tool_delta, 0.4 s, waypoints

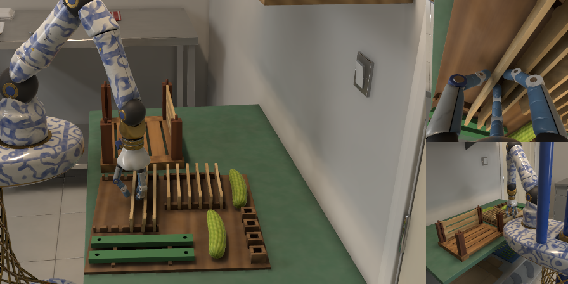R -202 909 1549, 0 100 0, 100 0 8, 26, tips 0 -21 147, 18 11 147, -18 10 147. Base. Camera 956, 1 43 90, 100 -2 0

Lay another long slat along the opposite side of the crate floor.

R500500500500500500481t500507497i491495496m509495496 B500500500
